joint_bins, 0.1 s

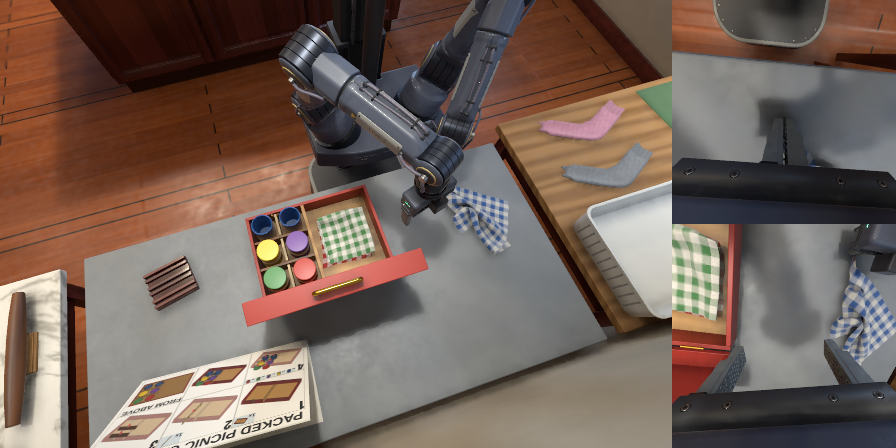R joints -21 32 7 77 -16 78 16, 491 -52 982, 0 11 -99, -26 96 10, 90. L joints -40 27 -16 123 -17 41 40, 341 80 820, 1 0 -100, -1 100 0, 2. Torso joints 409. Base. Camera 758 -345 1730, -36 10 -93, 30 95 -2

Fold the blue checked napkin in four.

128 128 128 128 128 128 128 208 128 128 128 128 128 128 128 64 128 128 128 128
